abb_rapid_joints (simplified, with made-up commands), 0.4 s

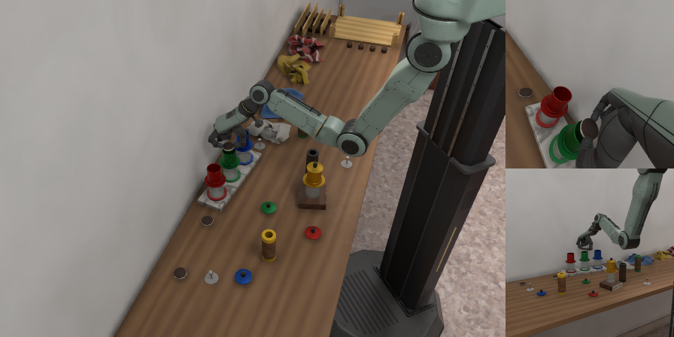R joints 49 17 92 17 -76 -26, 525 -402 1011, 1 -1 -100, 93 -38 1, 21, tips 22 29 129, 23 84 130, 8 53 78, -13 51 69. Torso joints 822. Base. Camera 902 842 2180, -25 -67 -70, -93 38 -3
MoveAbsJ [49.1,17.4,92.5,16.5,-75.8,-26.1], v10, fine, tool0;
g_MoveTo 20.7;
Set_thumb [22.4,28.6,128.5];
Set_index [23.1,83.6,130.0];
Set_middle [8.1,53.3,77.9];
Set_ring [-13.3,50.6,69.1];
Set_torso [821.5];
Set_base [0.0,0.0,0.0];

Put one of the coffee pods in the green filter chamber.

MoveAbsJ [49.1,17.2,92.4,16.6,-75.5,-26.2], v10, fine, tool0;
g_MoveTo 5.9;
Set_thumb [22.7,31.6,127.7];
Set_index [23.0,80.8,129.3];
Set_middle [8.1,52.8,78.5];
Set_ring [-13.2,50.2,69.5];
Set_base [0.3,0.0,0.0];
